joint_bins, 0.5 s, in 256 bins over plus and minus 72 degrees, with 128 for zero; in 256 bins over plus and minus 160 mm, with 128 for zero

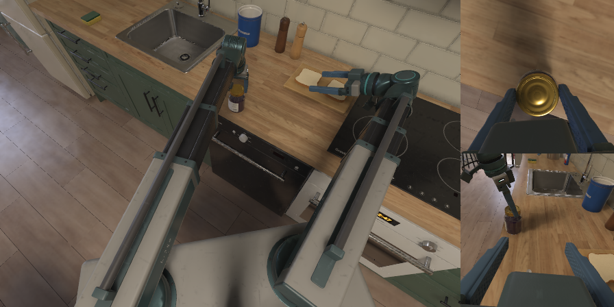R joints 45 70 70 65 -87 -89, 589 -412 1146, 68 60 -43, 66 -75 0, 80. L joints -26 136 158 -1 -74 5, 734 -160 1020, 26 -11 -96, -35 -94 1, 60. Torso joints 759. Camera 26 -13 1694, 52 -9 -85, -17 -99 0

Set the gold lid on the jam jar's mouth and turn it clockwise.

128 128 128 128 128 128 255 135 141 140 149 115 23 158 128
